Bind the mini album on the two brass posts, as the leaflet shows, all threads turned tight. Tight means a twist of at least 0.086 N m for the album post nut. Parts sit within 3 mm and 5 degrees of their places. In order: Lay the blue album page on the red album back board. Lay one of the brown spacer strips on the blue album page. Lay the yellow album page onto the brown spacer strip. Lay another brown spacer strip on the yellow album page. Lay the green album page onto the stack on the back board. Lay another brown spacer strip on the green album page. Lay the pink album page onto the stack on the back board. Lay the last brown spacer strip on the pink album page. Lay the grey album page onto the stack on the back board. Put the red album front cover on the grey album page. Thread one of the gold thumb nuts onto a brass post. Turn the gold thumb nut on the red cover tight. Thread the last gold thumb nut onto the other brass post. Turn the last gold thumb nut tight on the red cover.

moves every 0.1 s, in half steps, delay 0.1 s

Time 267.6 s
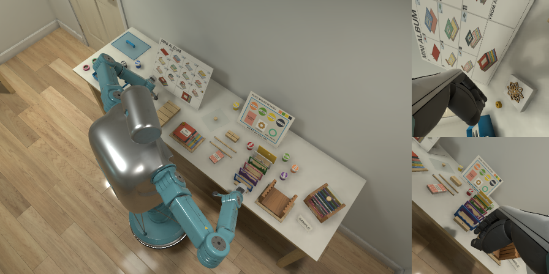C560 R549865377500600500562500579012t515533625i522560626m504560625e515779299 L418890572449581530455504411000t521456580i517451625m506457574e379800531

Li500501500
hold
hold
Lt500499502i500497501
Lt499502518i498483504
Lt497519538i498462504
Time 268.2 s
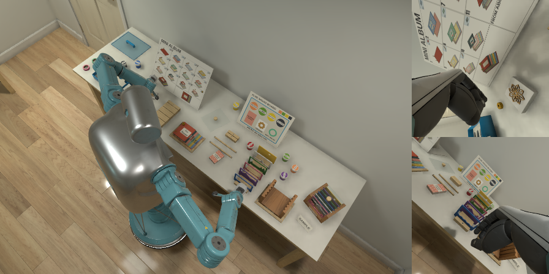C560 R549865377500600500562500579012t515533625i522560626m504560625e515779299 L418889571449581529456504411000t521455586i517447626m506457574e379800531

Lt495542540i498453500
Lt496552523i500460495
Lt497537506
Lt499518498
Lt499507498
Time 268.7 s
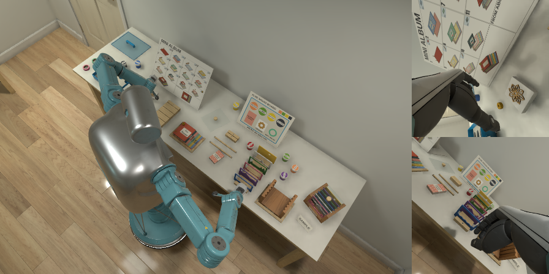C560 R549865377500600500562500579012t515533625i522560626m504560625e515779299 L418889571449581529456504411068t515509624i515395624m506457574e379800531

hold
hold
hold
hold
L500476500498500497500t501489502i500512502
L498456501492502491500t501485501i500517499
